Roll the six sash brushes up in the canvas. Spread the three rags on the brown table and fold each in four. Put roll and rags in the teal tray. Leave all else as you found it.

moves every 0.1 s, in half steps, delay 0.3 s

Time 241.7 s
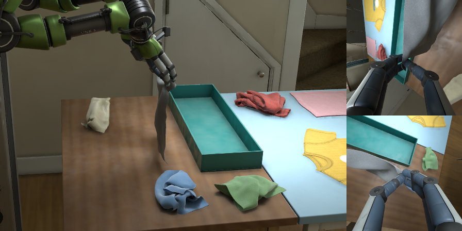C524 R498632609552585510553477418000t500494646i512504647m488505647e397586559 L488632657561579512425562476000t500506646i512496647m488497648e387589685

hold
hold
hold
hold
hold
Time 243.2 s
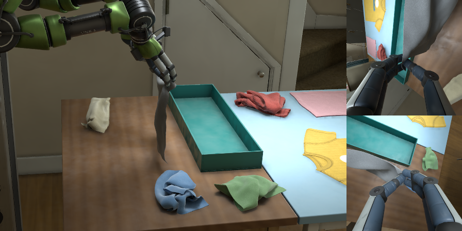C524 R498632609552585510553477418000t500494646i512504647m488505647e397586559 L488632657561579512425562476000t500506646i512496647m488497648e387589685

R497510499 L498510501500502500500
R497522499498500501500 L497522502
R495536498498498501500 L494538501501502502500
R492546498 L491548500
R486552496497496499500 L486554499502502503500
R483556494 L481554499
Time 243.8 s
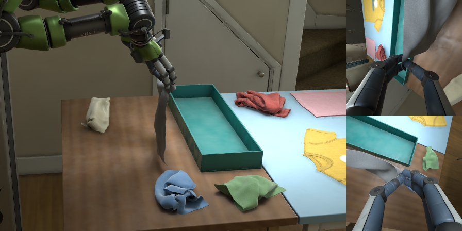C524 R497635608552585510553477418000t500494646i512504647m488505647e397586559 L488636658561579511425561477000t500506646i512496647m488497648e387589685

R477554492498496501500 L477552497501504502500
R475552493498496501500 L473552497501504502500
R471550493497496502500 L470550496502504503500
R469548494 L468550495
R467548494497496502500 L467548494500502504500
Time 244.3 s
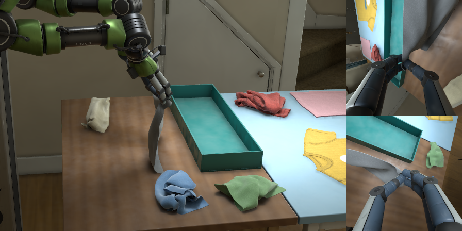C524 R494648607551585510555476420000t500494646i512504647m488505647e394585558 L484648657559580511423560479000t500506646i512496647m488497648e384589686

R466546492 L465546495500502504500
R464546493497496504500 L464544493500502504500
R463544491 L462544494500502504500
R461542492499496503500 L459544493
R460542490498496501500 L459542493500502504500
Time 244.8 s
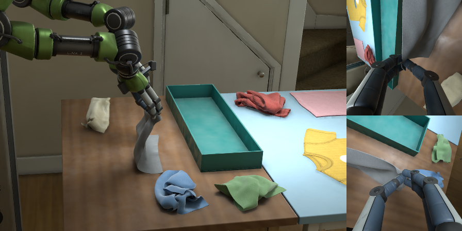C524 R487659606550586509558475422000t500494646i512504647m488505647e391584556 L477659656557581511421558481000t500506646i512496647m488497648e382588689

R461542492497496502500 L459542493
R458542491 L459540493500502504500
R458540491497496504500 L458540494
R458538491 L457538492500502504500
R458538491498496501500 L457540492
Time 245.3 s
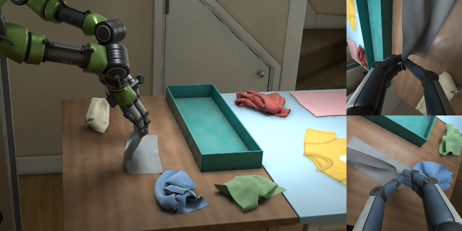C524 R478668604548587509560475424000t500494646i512504647m488505647e389582554 L468669654555583511419556482000t500506646i512496647m488497648e380587692

R456538491498498501500 L458538491500502504500
R456538491497498502500 L457538492
R456536491497498504500 L454536492498502505500
R456536491499496503500 L454536492
R456536491499496503500 L454536492
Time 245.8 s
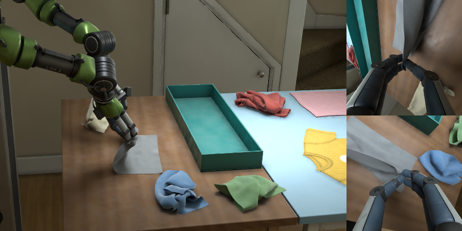C524 R468677602547588509562474426000t500494646i512504647m488505647e387581550 L458677653553584510417554483000t500506646i512496647m488496648e380586697

R454536492 L454534492499500503500
R454534492498498501500 L453534490500500504500
R453532490498498501500 L453532490498500505500
R453532490497498504500 L453532490
R453532490 L451530491497502504500
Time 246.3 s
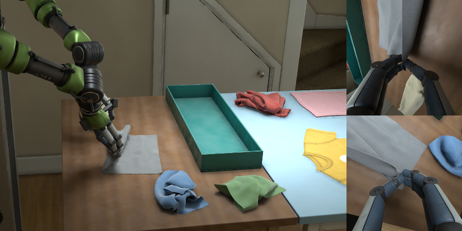C524 R458685600545589509564474428000t500494646i512504647m488505647e387579544 L447686651551586510416552483000t500506646i512496647m488496648e382586701

R451530491499498503500 L451530491500502504500
R448528490499498503500 L449528492500500504500
R448524490499498503500 L451524491498500505500
R456518491499498503500 L457518492
R467510494499498503500 L465512495
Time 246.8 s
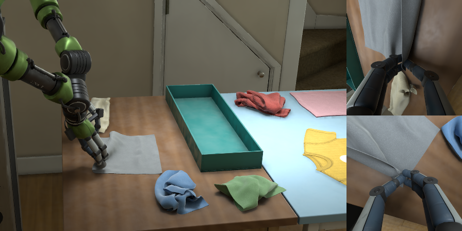C524 R447692598543590508566475429000t500494646i512504647m488505647e394578533 L437692648548587509415549484000t500506646i512496647m488496648e388586706

R480506497 L479506496
L490502499
hold
hold
hold
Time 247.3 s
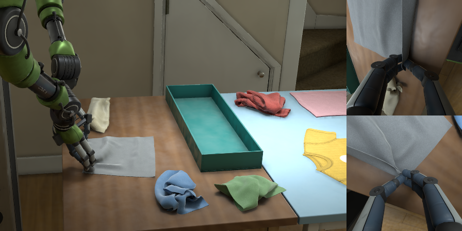C524 R441695596542591508567475430000t500495646i512504647m488505647e409578524 L430695647547588509414548483000t500506646i512496647m488496648e392586708

hold
hold
hold
R501500502 L502500499
hold
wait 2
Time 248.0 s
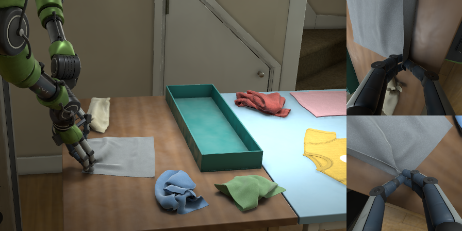C524 R441695596542591508567475430000t500495646i512504647m488505647e409578524 L430695647547588509414547483000t500506646i512496647m488496648e392586708

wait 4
R497500499 L497500499
R492500498499500503500 L493500499499500503500
R486500496 L490500499
R484500495498500505500 L487500501500500504500
R481502495498500505500 L487500501
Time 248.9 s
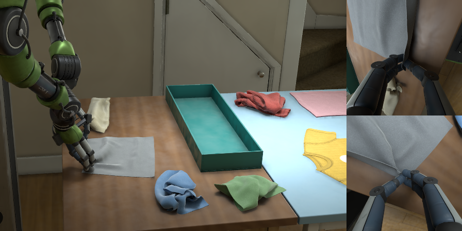C524 R441695596542591508567475430000t500495646i512504647m488505647e409578523 L430695647547588509414547483000t500506646i512496647m488496648e392586708

R481502495498500505500 L487502501500500504500
R484502495500500504500 L488502500
R488502495500500504500 L491502500499500503500
L493500499
R495500498
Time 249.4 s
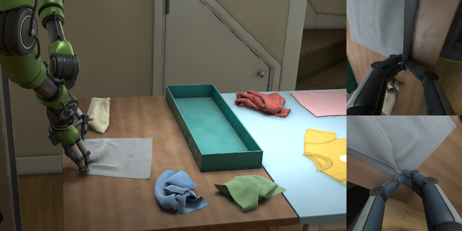C524 R437695595538592507568477430000t500495646i512504647m488505647e417577521 L427695647544589509412545483000t500506646i512496647m488496648e393585709

hold
hold
hold
hold
R501500497t500515493i500490495 Li500511495m500513494
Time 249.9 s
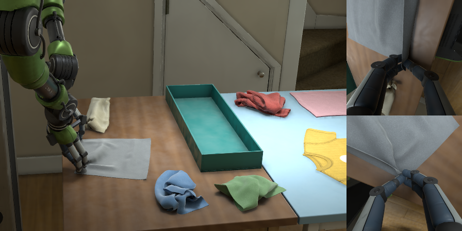C524 R435695595537593507568478430000t500495646i512504647m488505647e418577520 L426696647543590508412544483000t500506646i512496647m488496648e393585709

R500500496498500501500t500507495i500497497m500495496 L498498501499500503500t500493495i500504497m500505496
R499500494t500492499i500510499m500509499 L496498500t500508498i500490499m500491498
R499500494499500503500t500482499i500517499m500516499 L496498500499500503500t500518499i500484499m500481499
R501500493499500503500t500480500i500519500m500519500 L496500500499500503500t500520501i500481500m500480500
R500498496500500504500t500486501i500513501m500513501 L497498499499500503500t500513501
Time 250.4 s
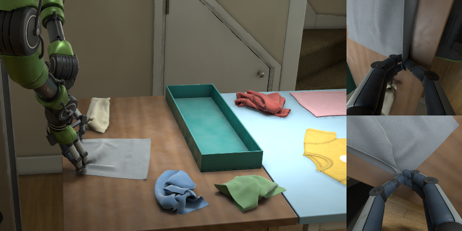C524 R436695594537593507568478430000t500493645i512506646m488507646e416577520 L426695647542590508411543483000t500507645i512494646m488495647e393585709

R500498496i500506501 L496498500499500503500i500493500m500494500
R499498494499500503500t500498500m500501500 L496498500499500503500i500498500
R501494493497498504500 L496494500498500505500t500502500
R500488491497494506500 L496488500498500508500
R501480493494488510500t500501500 L497478502498500513500
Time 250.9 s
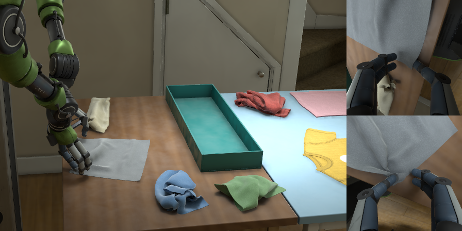C524 R435695593534594507569480430033t500474646i512524647m488524647e406576522 L425695646541591508411541483031t500524645i512476646m488476647e392585709

R500474491492482511500 L497472504497500515500t500499500
R505470493491478512500 L500468504497500515500t500499500
R507466492491474512500 L505466504497500515500
R512466493491472512500 L509466504497500515500
R513464495491472512500 L513466507497500515500
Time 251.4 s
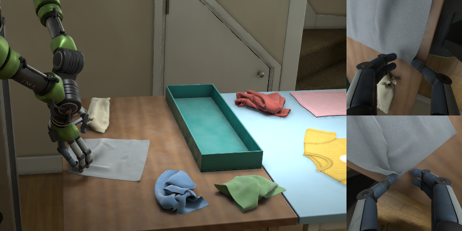C524 R435691591527596506577482438032t500475645i512524647m488524646e386575536 L424690647532595506407532482032t500525645i512476646m488476647e387584709

R517466497491472512500 L515468506498500513500
R515466498490472510500 L516468505498500513500
R513470499492474509500 L515472506499500510500
R512476500492480507500 L512478505499500507500
R507484501496488505500 L508486502500500504500
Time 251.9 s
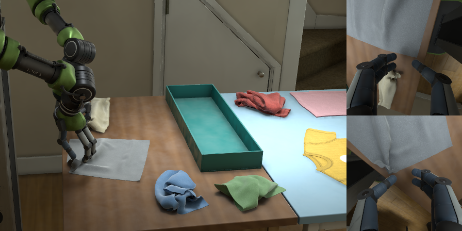C524 R438683590518598504590486458032t500475645i512524647m488524646e382577545 L426683648521598503404521482032t500525645i512476646m488476647e380584705

hold
R501498502498498501500
hold
R500500500
hold
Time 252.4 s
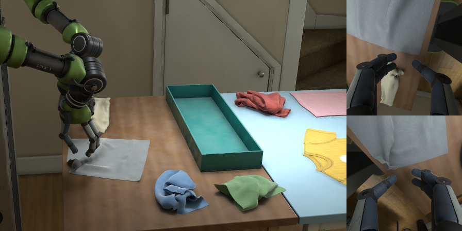C524 R439680590514599502594487467032t500475645i512524647m488524646e384578546 L428680649517598503403518481032t500525645i512476646m488476647e378584703

hold
R500500500500494500500 L502500499500498500500
R499500503500488500500 L504500495499494503500
R497498504498478501500 L508500489499488503500
R497498504497470502500 L512500484498484505500
R496498505497464502500 L516502480498482505500
